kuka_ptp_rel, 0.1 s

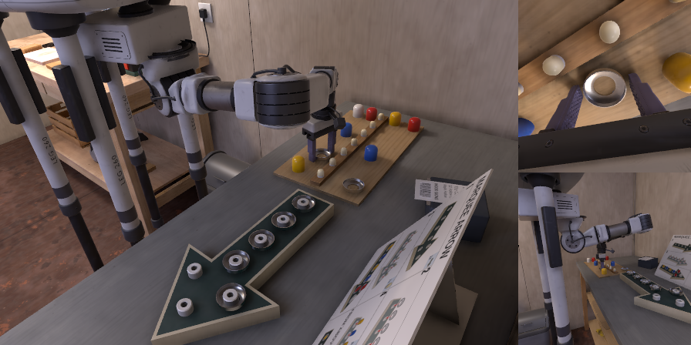R joints 24 102 -100 129 -87 75 -50, 532 233 23, 0 0 -100, -45 -89 0, 64. Torso joints 611. Base. Camera 831 -654 597, -42 72 -56, 89 46 -7

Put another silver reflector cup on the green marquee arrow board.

GRIP(23.9)
